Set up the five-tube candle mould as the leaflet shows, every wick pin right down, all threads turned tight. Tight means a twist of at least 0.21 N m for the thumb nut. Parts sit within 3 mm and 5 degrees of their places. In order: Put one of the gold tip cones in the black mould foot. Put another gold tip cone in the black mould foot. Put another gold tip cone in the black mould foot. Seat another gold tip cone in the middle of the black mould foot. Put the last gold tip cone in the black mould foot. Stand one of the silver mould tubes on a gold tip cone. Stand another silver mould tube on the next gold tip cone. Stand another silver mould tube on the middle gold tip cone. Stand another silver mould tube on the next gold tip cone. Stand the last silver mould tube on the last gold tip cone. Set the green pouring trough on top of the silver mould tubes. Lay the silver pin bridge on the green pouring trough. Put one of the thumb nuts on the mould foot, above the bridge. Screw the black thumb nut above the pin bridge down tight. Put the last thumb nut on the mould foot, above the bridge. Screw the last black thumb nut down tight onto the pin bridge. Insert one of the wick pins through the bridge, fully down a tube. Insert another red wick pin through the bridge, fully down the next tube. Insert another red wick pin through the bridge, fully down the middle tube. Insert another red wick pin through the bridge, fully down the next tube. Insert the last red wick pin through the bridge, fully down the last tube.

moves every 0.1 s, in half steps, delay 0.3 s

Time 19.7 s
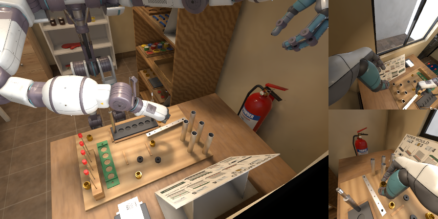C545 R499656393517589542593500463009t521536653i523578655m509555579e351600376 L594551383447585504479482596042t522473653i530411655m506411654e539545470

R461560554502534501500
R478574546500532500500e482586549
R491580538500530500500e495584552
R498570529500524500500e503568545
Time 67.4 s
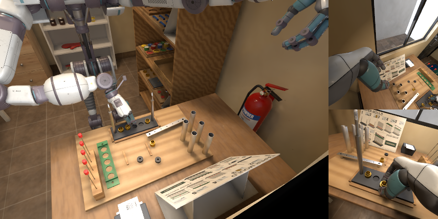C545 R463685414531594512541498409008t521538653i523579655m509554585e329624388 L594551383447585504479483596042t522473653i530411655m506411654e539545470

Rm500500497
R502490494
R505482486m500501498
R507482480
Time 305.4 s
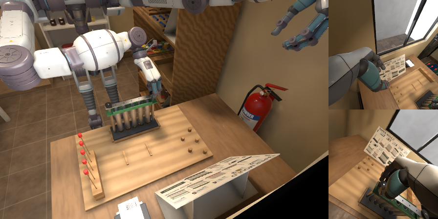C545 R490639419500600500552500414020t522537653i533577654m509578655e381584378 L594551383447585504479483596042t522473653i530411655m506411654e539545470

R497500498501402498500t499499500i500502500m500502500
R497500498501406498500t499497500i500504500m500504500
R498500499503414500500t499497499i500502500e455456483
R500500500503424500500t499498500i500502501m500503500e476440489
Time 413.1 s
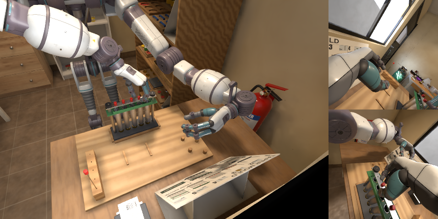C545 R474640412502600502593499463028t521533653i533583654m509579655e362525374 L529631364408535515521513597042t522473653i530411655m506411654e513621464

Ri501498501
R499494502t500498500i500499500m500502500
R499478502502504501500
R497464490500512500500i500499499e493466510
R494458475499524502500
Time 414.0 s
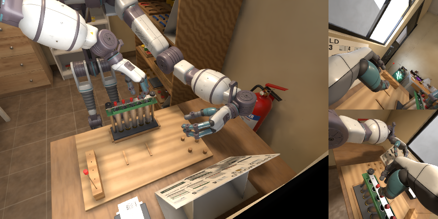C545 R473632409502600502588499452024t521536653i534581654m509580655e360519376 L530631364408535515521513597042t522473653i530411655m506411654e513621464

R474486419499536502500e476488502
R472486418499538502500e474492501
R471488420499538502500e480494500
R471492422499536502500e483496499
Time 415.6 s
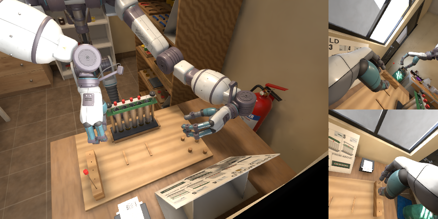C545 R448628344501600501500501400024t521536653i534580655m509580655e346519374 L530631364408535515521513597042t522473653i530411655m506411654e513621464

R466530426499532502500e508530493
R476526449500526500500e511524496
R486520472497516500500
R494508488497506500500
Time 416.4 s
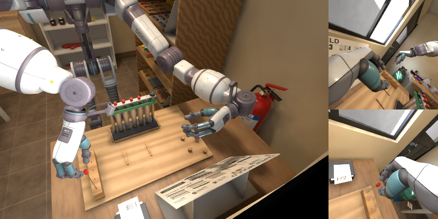C545 R436638321500600501464501407024t521536653i534580655m509580655e345533370 L530631364408535515521513597042t522473653i530411655m506411654e513621464

R522516497t500502500i500498500m500498500
R518526499t500505500i500495500m500494500
R507528498t500505500i500495500
R501518498t500505500i500495500m500494500
Rt500505500i500495500m500494500
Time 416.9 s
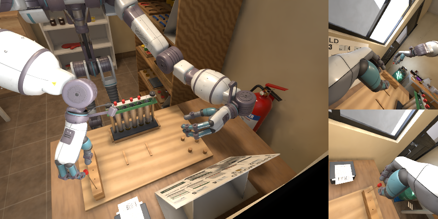C545 R438640320500600501464501407023t521536653i534580655m509580655e347535370 L529631364408535515521513597042t522473653i530411655m506411654e513621464

Rt500505500i500495500m500494500
Rt500505500i500494500m500494500
R502502501t500502500i500494500m500494500
R503502500t500503499i499498499m500499499
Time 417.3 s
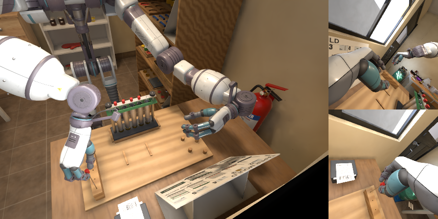C545 R439644320500600501464501407010t522542653i534574655m509572655e349537369 L530631364408535515521513597042t522473653i530411655m506411654e513621464

Rt500507498i499498499m499498498
R501502498
Ri499498499
Rt501505498i499497498m500498499
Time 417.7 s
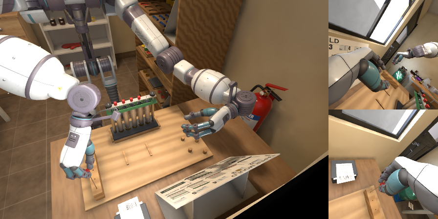C545 R439644320500600501464501407004t522544654i534569655m509567655e349537370 L530631364408535515521513597042t522473653i530411655m506411654e513621464

hold
R500500500
R500496500
R500480500e500482503
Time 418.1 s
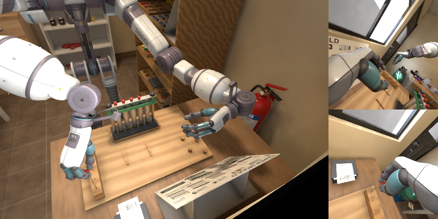C545 R439644320500600501464501407003t521546653i533571655m508568654e349538370 L529631364408535515521513597042t522473653i530411655m506411654e513621464

R500462500
R500448500
R499446502
R500446500e492470507
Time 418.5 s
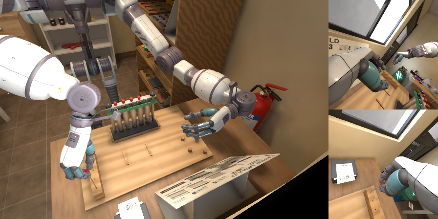C545 R439643320500600501464501407003t522546653i533571654m509568654e349536370 L530632364408535515521513597042t522473653i530411655m506411654e513621464

R502450501e495468506
R505458506500496500500
R509472517502490501500
R520466536500484500500
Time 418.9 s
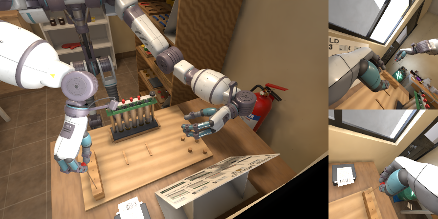C545 R439632320500600501464501407003t522546653i533571654m509568654e347530371 L529631364408535515521513597042t522473653i530411655m506411654e513621464

R530456556500480500500
R540454573500478500500e503464512
R545450580500480500500e512460514
R545450582502480501500e515462514
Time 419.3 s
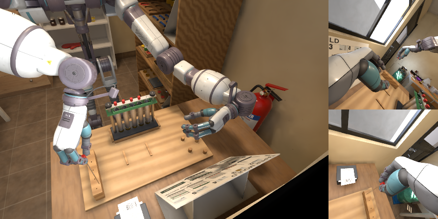C545 R442623324500600501470501405003t522546653i533571654m509568654e345525372 L530631364408535515521513597042t522473653i530411655m506411654e513621464

R545456582502480501500e516468512
R545456582503480500500e517468513
R542452583501480498500e516466515
R540456586500478500500e519468515
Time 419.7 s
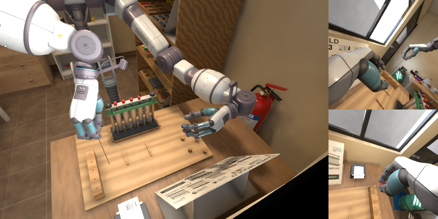C545 R450613340500600500485500401003t522546653i533571654m509568654e347517375 L529631364408535515521513597042t522473653i530411655m506411654e513621464

R540458589502478501500e522472514
R542462590502480501500e523472515
R539462590500482500500e529472518
R538470592503488500500t499504499e537474518
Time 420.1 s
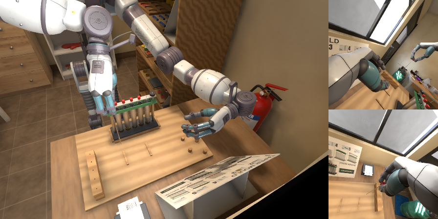C545 R459604358500600500501500400003t522546653i533571654m509568654e351510378 L529632364408535515521513597042t522473653i530411655m506411654e513621464

R537474594503494500500e545476520
R540472596e555474524
R538474595e561474529
R538478595502504501500e565478530
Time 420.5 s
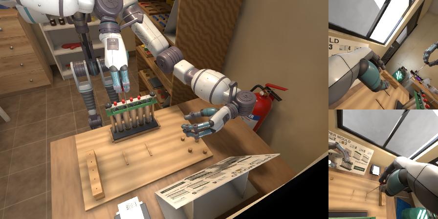C545 R467596377500600501513501401003t521546653i533571654m509568654e357504381 L529632364408535515521513597042t522473653i530411655m506411654e513621464

R538476595e567478534
R536480591e564480534
R532486583e556482533
R522492560500498500500
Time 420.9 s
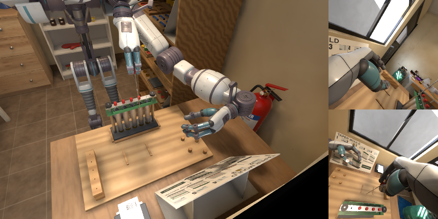C545 R476590397500600501513501401003t521545653i533570654m509568654e370499387 L529632364408535515521513597042t522473653i530411655m506411654e513621464

R515496537500494500500
R506502515
R500502503
hold
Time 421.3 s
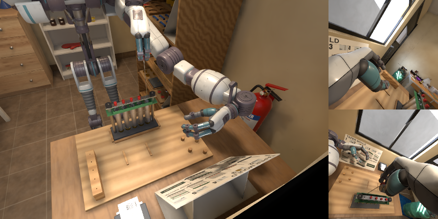C545 R482587414500600500513500401003t521545653i533570654m509568654e381495394 L530631364408535515521513597042t522473653i530411655m506411654e513621464

hold
hold
hold
hold
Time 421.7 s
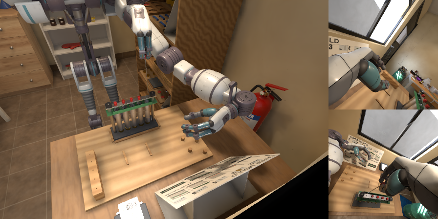C545 R483587416499600500515501401003t521545653i533570654m509568654e382495394 L529631364408535515521513597042t522473653i530411655m506411654e513621464

R502500501
hold
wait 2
R498508499500500503500
R498518499500500507500
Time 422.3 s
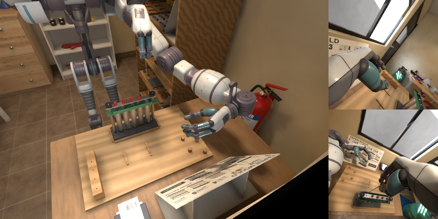C545 R483587416499600501515501401003t521545653i533570654m509568654e383495394 L530632364408535515521513597042t522473653i530411655m506411654e513621464

R498520499500500507500
R500516500
R500508500
R500504500
Rt501505498
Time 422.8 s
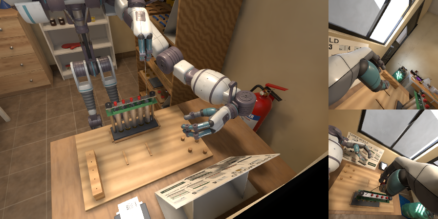C545 R483590416496600501515501401003t521545653i533570654m509568654e385496394 L529632364408535515521513597042t522473653i530411655m506411654e513621464

hold
hold
R498502499
R498504499
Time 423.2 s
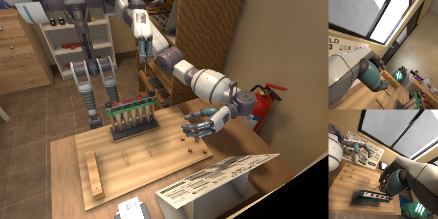C545 R483591416496600500515501401003t521546653i533571654m509568654e385497394 L529631364408535515521513597042t522473653i530411655m506411654e513621464

R497506500
R499506502
R500506500
R500508500
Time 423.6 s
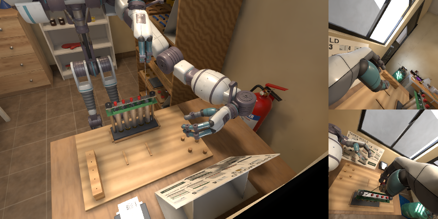C545 R483591416496600500515501401003t521546652i533571654m509568654e385497394 L530632364408535515521513597042t522473653i530411655m506411654e513621464

R500508500
hold
hold
hold
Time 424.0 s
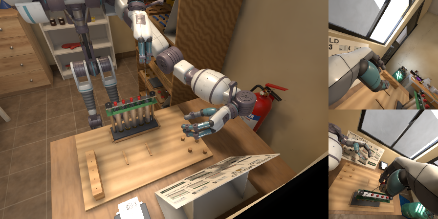C545 R482592416496600500515501401003t521546652i533570654m509568654e385498394 L529631364408535515521513597042t522473653i530411655m506411654e513621464

R500498500
R500490503
hold
hold
hold
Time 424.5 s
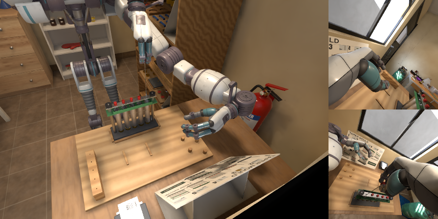C545 R482592416496600500515501401002t521546652i533570654m509568654e385498394 L529632364408535515521513597042t522473653i530411655m506411654e513621464

hold
R501500498496500499500
R501500498493500500500
R500500500493500500500
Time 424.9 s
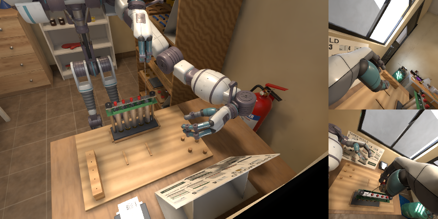C545 R483591416496600500515501401003t521546652i533571654m509568654e385497394 L529631364408535515521513597042t522473653i530411655m506411654e513621464

hold
hold
Rt500504499i499496499
hold
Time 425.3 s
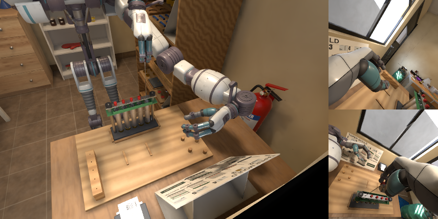C545 R483591416496600496515497401003t521546652i533571654m509568654e386496395 L530631364408535515521513597042t522473653i530411655m506411654e513621464

hold
R503500500
R506500499
R503502500
R500504500
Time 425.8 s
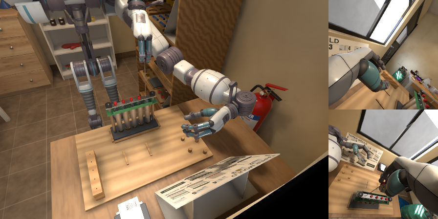C545 R483591416496600496515497401003t521546652i533570654m509568654e386496395 L529631364408535515521513597042t522473653i530411655m506411654e513621464

R500506500
R500508500
R500508500e502498501
R500508500e502498501
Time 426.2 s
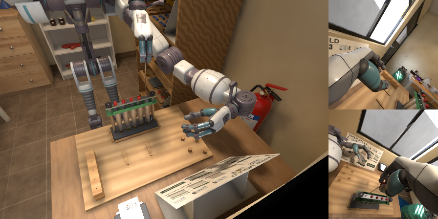C545 R483592416496600496515497401003t521546652i533570654m509568654e387497395 L530631364408535515521513597042t522473653i530411655m506411654e513621464

hold
hold
hold
hold
